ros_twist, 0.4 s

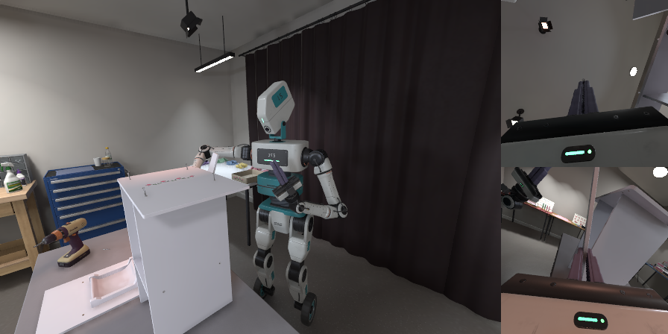R 523 -216 319, 47 88 -5, 85 -43 29, 9. L 424 160 514, 42 -26 87, 68 -55 -49, 2. Base. Camera 1218 576 703, -81 -55 -22, -56 83 -3

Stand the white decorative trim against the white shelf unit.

right_twist: {linear: {x: -0.008, y: 0.080, z: -0.126}, angular: {x: 0.48, y: 0.84, z: 0.34}}
right_gripper: {position: 0.000}
left_twist: {linear: {x: 0.000, y: 0.000, z: 0.000}, angular: {x: 0.00, y: 0.00, z: 0.00}}
left_gripper: {position: 0.000}
cmd_vel: {linear: {x: 0.000, y: 0.000}, angular: {z: 0.000}}
